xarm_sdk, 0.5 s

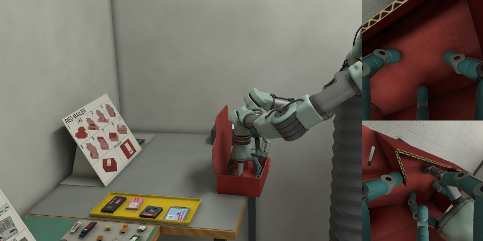R 471 -86 863, -4 61 -79, 12 79 60, 62, tips 0 -39 146, 33 20 147, -33 19 146. L 509 -5 800, 0 -1 -100, 7 100 -1, 67, tips 0 41 147, 37 -21 147, -36 -21 147. Base. Camera 335 1650 1520, 22 -93 -28, -97 -22 -5
right.set_servo_cartesian([470.8, -86.4, 863.1, 143.1, -6.0, 175.7])
right.set_gripper_position(369)
right.move_thumb(0.0, -39.5, 146.4)
right.move_index(33.4, 19.6, 146.5)
right.move_middle(-33.3, 19.1, 146.4)
left.set_servo_cartesian([508.9, -5.0, 800.0, -179.5, 0.0, 175.8])
left.set_gripper_position(402)
left.move_thumb(0.0, 40.8, 147.1)
left.move_index(36.9, -20.9, 147.1)
left.move_middle(-36.1, -20.8, 147.0)
base.move(0.0, 0.0, 0.0)

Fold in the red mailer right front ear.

right.set_servo_cartesian([448.5, -62.0, 861.3, 142.9, -6.0, 175.6])
right.set_gripper_position(361)
right.move_thumb(0.0, -37.5, 145.9)
right.move_index(33.5, 19.7, 146.5)
right.move_middle(-33.4, 19.1, 146.4)
left.set_servo_cartesian([506.8, -2.8, 789.4, -180.0, 0.0, 175.9])
left.set_gripper_position(299)
left.move_thumb(0.0, 37.8, 146.1)
left.move_index(28.8, -19.4, 146.9)
left.move_middle(-31.1, -19.8, 147.0)
base.move(0.1, 0.0, 0.0)
